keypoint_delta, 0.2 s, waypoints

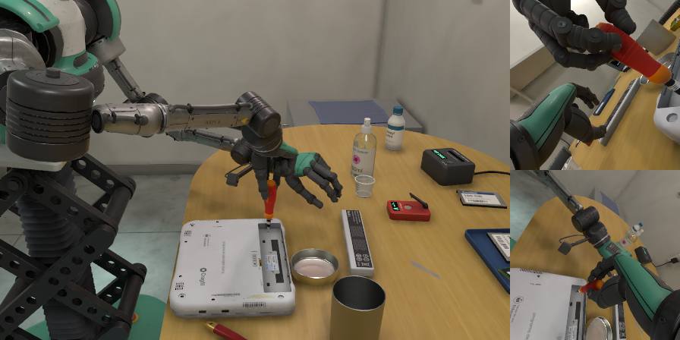R 23 452 848, 0 100 -1, 33 1 94, 13, tips 14 32 124, 24 57 124, 5 63 124, -10 43 56, -22 42 51. L 152 504 901, 68 69 -25, -47 67 57, 44, tips 15 -17 124, 23 -76 125, 6 -76 125, -10 -40 66, -22 -39 59. Camera 574, 0 43 90, 100 0 0

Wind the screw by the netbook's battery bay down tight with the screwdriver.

R501505500499501512498501485t502526490i499497499m500480491r500500500l500500500 L501500500497504503502498497t500500500i500500500l500500500
